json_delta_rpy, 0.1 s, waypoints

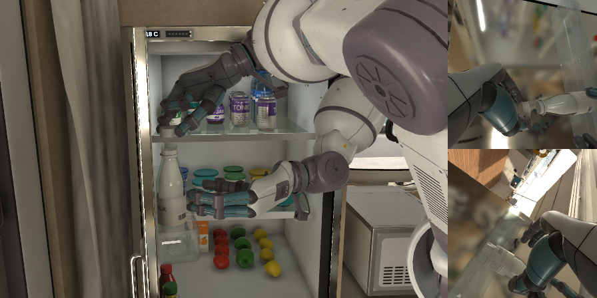R 451 414 251, 85 52 2, -52 85 -1, 82, tips 22 7 153, 30 110 155, 6 110 154. L 507 440 378, -2 77 -64, -100 -5 -3, 16, tips 21 -32 153, 23 -82 155, 9 -56 79. Camera -65 923 498, 66 -72 -22, -74 -67 -1

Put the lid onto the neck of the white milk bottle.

{"right": {"position": {"x": -0.1, "y": 0.1, "z": 0.2}, "rotation": {"roll": -0.4, "pitch": -0.1, "yaw": 0.0}, "thumb": {"thumb_x": 0.1, "thumb_y": -0.4, "thumb_z": 0.0}, "index": {"index_x": 0.0, "index_y": -0.9, "index_z": 0.0}, "middle": {"middle_x": 0.0, "middle_y": -1.5, "middle_z": 0.0}}, "left": {"position": {"x": 0.3, "y": 0.9, "z": 0.5}, "rotation": {"roll": 0.2, "pitch": -0.2, "yaw": -0.5}, "grip": 0.01, "thumb": {"thumb_x": 1.0, "thumb_y": -12.1, "thumb_z": -2.9}, "index": {"index_x": 1.4, "index_y": 11.8, "index_z": -3.0}, "middle": {"middle_x": 0.0, "middle_y": 0.0, "middle_z": -0.1}}}
